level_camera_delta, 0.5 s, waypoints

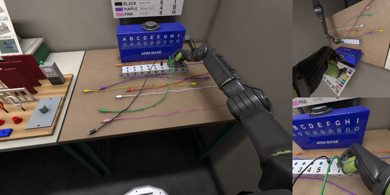R 135 444 661, -68 73 8, 12 0 99, 0, tips 16 37 123, 16 59 126, 6 45 63, -10 43 56, -22 42 51. L -247 22 500, -12 60 79, -80 -54 28, 14, tips 15 -26 125, 15 -67 125, 6 -44 75, -10 -40 66, -21 -39 59. Base. Head -8 49. Camera 504, 0 75 66, 100 0 0

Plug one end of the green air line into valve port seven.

R501493502500500500499t502525489i505470486m500500501r500500500l500500500 L501499501500500500501t500501499i500500500m500500500r500500500l500500500 B500500500
